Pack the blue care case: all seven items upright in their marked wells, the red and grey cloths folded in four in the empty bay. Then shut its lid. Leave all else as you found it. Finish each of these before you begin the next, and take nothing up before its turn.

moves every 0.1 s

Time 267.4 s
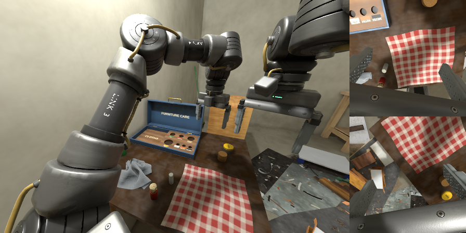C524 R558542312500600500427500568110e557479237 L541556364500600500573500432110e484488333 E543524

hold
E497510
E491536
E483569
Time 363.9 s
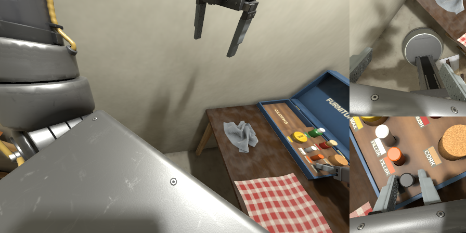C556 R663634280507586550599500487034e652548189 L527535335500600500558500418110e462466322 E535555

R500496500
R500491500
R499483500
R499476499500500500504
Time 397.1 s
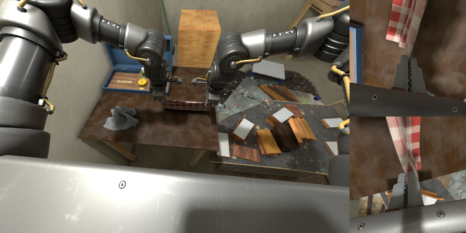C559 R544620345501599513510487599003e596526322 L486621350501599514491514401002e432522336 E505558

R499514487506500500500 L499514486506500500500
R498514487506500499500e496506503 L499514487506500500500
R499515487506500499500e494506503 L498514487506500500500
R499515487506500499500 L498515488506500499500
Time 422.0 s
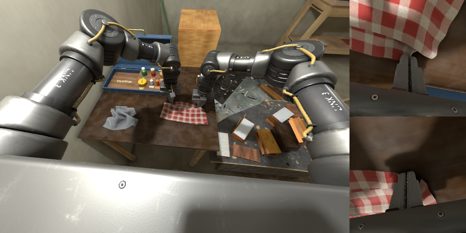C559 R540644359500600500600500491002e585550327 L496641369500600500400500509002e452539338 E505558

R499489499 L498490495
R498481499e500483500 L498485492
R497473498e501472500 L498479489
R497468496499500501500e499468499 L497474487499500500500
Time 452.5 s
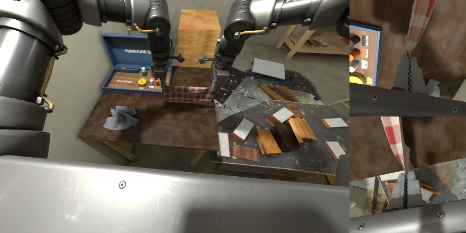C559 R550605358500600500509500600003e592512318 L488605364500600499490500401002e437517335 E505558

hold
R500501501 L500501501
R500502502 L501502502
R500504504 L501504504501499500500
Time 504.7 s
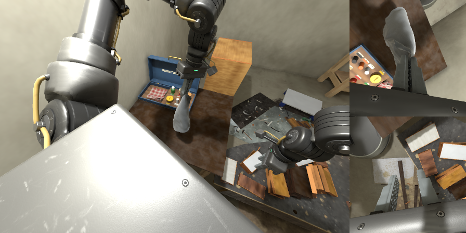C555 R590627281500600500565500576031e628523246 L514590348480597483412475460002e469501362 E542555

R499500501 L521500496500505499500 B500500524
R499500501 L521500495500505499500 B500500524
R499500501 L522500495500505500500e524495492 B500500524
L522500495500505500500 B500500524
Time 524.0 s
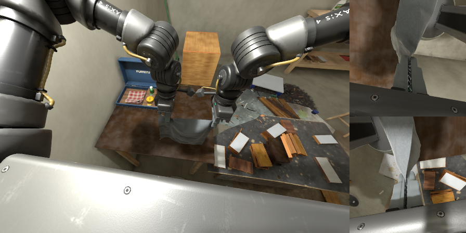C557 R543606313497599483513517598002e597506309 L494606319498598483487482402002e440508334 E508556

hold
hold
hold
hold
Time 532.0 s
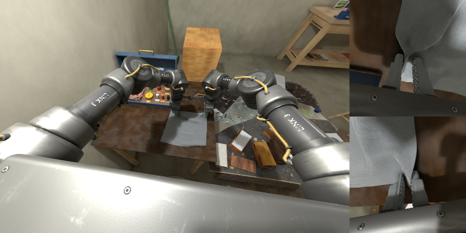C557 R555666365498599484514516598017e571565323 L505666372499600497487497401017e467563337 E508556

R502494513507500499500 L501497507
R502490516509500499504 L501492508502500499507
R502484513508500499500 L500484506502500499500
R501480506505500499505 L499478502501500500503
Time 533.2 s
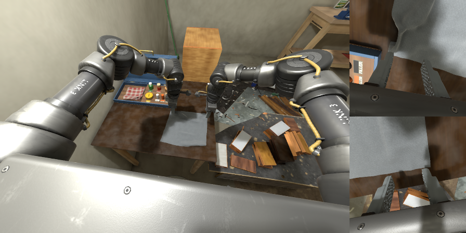C557 R553650358500600499514501599046e591549322 L500650367499600500487500401046e453550342 E508556

R497490480 L492490490
R498492484 L494492491
R498495489500500500500 L496495494
R499497494 L497497496
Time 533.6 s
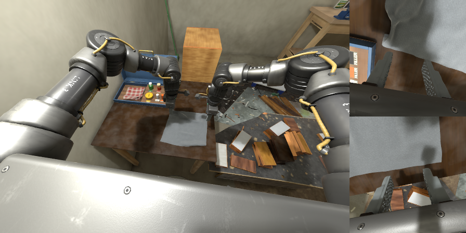C557 R552647351500600500514500599049e595547320 L497647364499600501487500401049e449547342 E508556

R500499497
hold
hold
R500501499 L500501499500501500500
R499502497 L499502498
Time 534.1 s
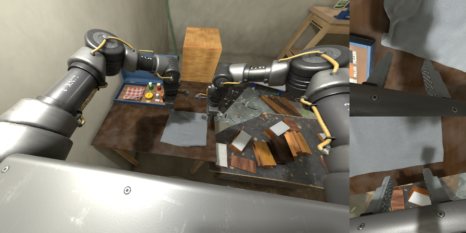C557 R552647351500600500514500599049e595547320 L497647363499600500486500401049e448547342 E508556

R499505495500501500500 L498505496500501500500
R499507492500502500500 L497507493500501500500
R499511490500502500500 L496510490500502500500
R499513488500502500500 L496513489500503500500
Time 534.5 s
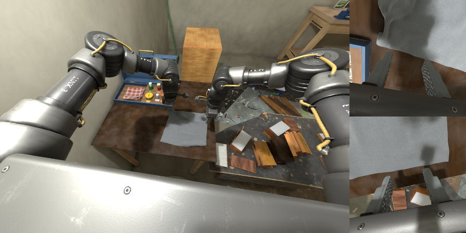C557 R552649348501600500515500599049e596549320 L496649361499600501485500401049e447548342 E508556

R498514486500503500500 L495515488500503500500
R498514486500503500500 L495514488500503500500
R498515486500503500500 L495514488500503500500
R499515486500503500500 L496514488500503500500
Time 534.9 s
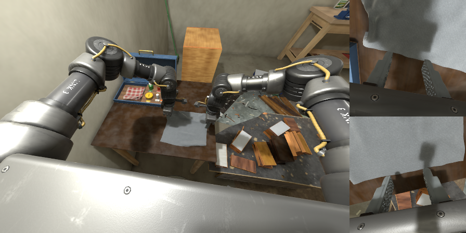C557 R551655342501600500519500598049e597553320 L494655356499600501480500402049e445552342 E508556

R499515488 L496516489
R499516490500502500500 L496517492500502500500
R499518493 L496518494
R499518496 L498518496
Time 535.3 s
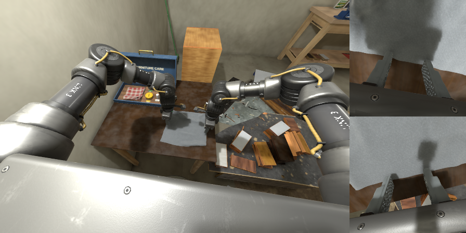C557 R551662339501600500522500598049e597558319 L492662353499600500478500403049e444557342 E508556

R499516497 L499516498
R500513498 L499513498
R500509499 L499508499
R500505500 L500506499
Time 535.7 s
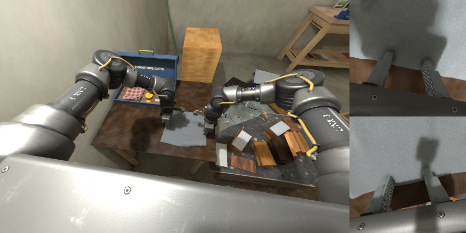C557 R551667338501600500522500598049e596562319 L492667352499600500478500403049e444561342 E508556

R500502500 L500503500500500500497
R500501499500500500497 L500502500500500500509
R500501500500500500496
R500501500500500500509
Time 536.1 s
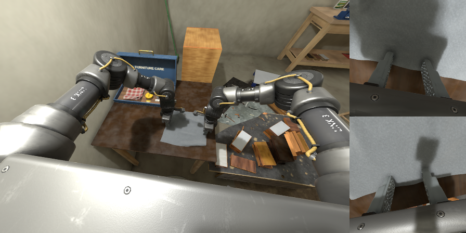C557 R551668338501600500522500598046e596563319 L492667352499600500478500403048e445561342 E508556

hold
hold
hold
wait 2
R500502501500500500494 L500502500500500500494
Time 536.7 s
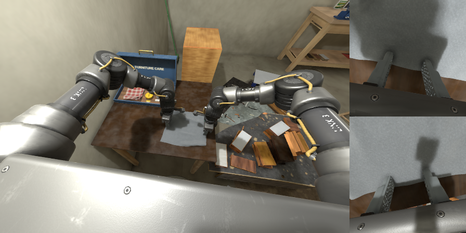C557 R551668338501600500522500598048e596563319 L492667352499600500478500403048e445561342 E508556

R501502501500500500490 L500502501500500500490
R501502502 L500503502
R501502503500500500490 L500503503500500500495
R501502504 L500502504
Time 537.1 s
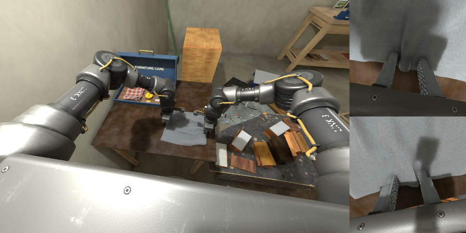C557 R551668338501600500522500598033e596563319 L492667353499600500478500403033e445561342 E508556

R501502504500500500496 L500502504500500500496
R501502504 L501502504
R501502504500500500495 L501502503500500500495
R501502504 L501503503
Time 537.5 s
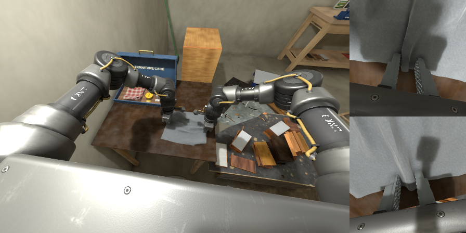C557 R551668340501600500522500598025e596563319 L492667354499600500478500403025e445561342 E508556

R501502503500500500496 L501502503500500500495
R501502503 L501502504
R501502504500500500495 L500502504500500500496
R501502504 L500502504
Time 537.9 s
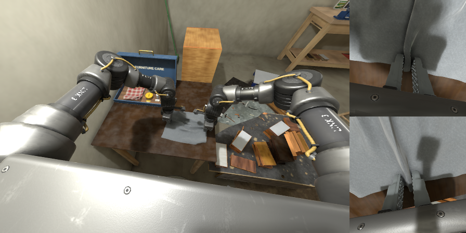C557 R551668341500600500522500598016e596563319 L492667355499600500478500403016e446561342 E508556

R501502504500500500495 L501502503500500500495
R501502503 L501502503
R501502504500500500495 L501502504500500500494
R502502505500500500495 L501502505500500500494
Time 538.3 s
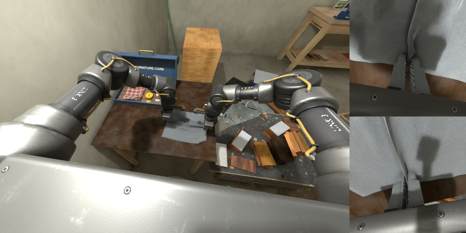C557 R551668342500600500522500598002e595563319 L493667356499600500478500403009e446561342 E508556

R502502506 L501502506
R502502505 L501502505
hold
R501502502
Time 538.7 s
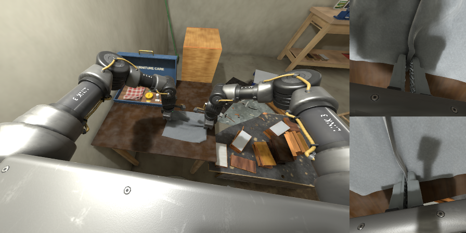C557 R552668343500600500522500598002e595563320 L493667358499600500477500403009e447561342 E508556

hold
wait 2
R501500501 L500500501
R501497501 L500498501
R500491501 L500492501
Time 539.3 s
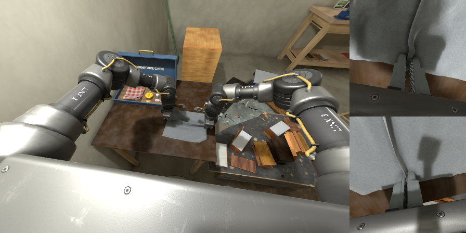C557 R552667343500600499522500598002e595562319 L493667357499600500477500403009e447561341 E508556

R500485501 L500485501
R500479500 L500479500e498481502
R500475500 L500475500e497479502
R500473501 L500473501
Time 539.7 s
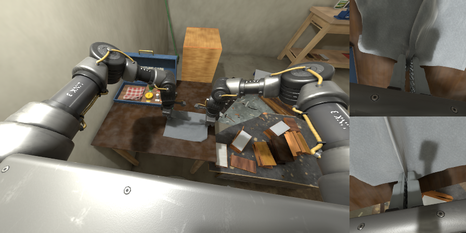C557 R552658344500600500522500598002e597557319 L493658358500600501477500403009e445555342 E508556

R500473503 L500473502
R501474504 L500474503500499500500
R501474506 L500474505
R501475509500499500500 L501474506500499500500
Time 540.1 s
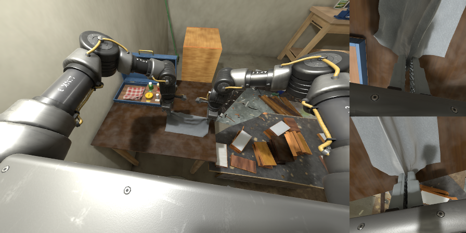C557 R552648345500600500522500598002e598549319 L493648359500600501478501402009e444548343 E508556

R501476512500498500500 L501476507499499500500
R502477514500498500500 L501477509499498500500
R502477514500498500500 L501477510500498500500
R501477514 L501477510500498500500
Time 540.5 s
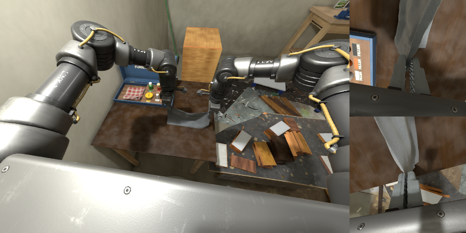C557 R553639351500600500519500598002e597543319 L493639363500600500481500402009e443542342 E508556

R501477514500498500500 L501477509
R501480512 L501480507500499500500
R501484509 L501484506500499500500e503486498
R501490506 L501490504500499500500e502491499
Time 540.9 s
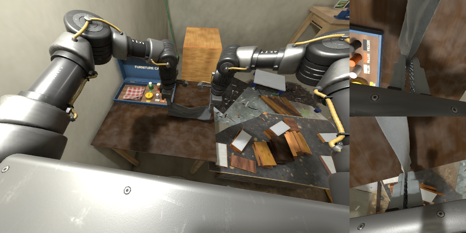C557 R553631355500600500518500598002e596538319 L494631366500600500482500402009e444536342 E508556

R501494504500499500500 L501493503e503493499
R501497502 Le500498500
hold
L499500500
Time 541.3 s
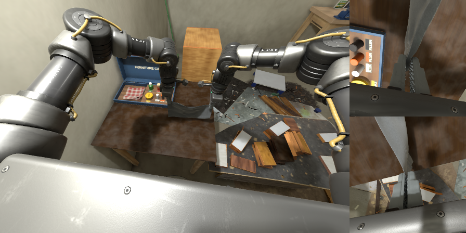C557 R554631356500600500517500599002e596537319 L494631366500600500483500402009e444535342 E508556

hold
hold
hold
hold
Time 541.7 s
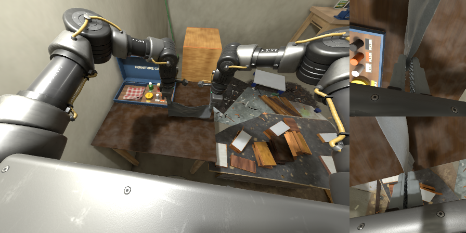C557 R554631356500600500517500599002e596537319 L494631366500600500483500402009e444535342 E508556

hold
hold
hold
hold
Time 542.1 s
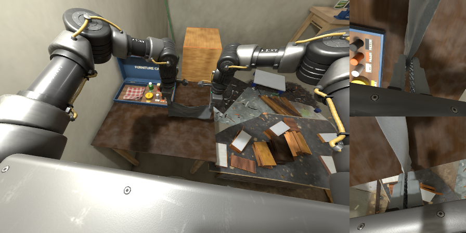C557 R554631356500600500517500599002e596537319 L494631366500600500483500402009e444535342 E508556

hold
hold
hold
hold
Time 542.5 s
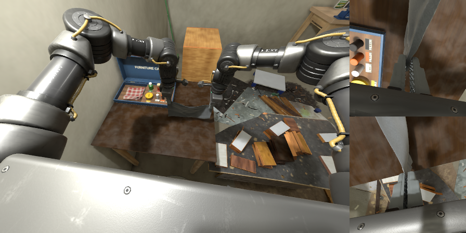C557 R554631356500600500517500599002e596537319 L494631366500600500483500402009e444535342 E508556

hold
hold
R499500498 L500500498
R499500495 L499500494
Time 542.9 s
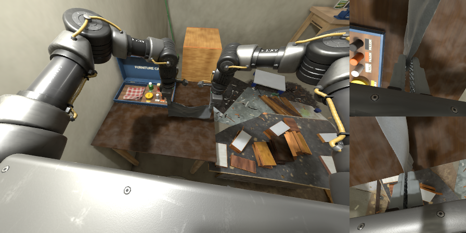C557 R553631356500600500517500599002e596537319 L494631366500600500483500402009e444535342 E508556

R499500489499500500500 L498500489499499500500
R498500484 L497500483
R497500479498499500500 L497500477498499501500
R497500474498498500500 L496500472497499501500
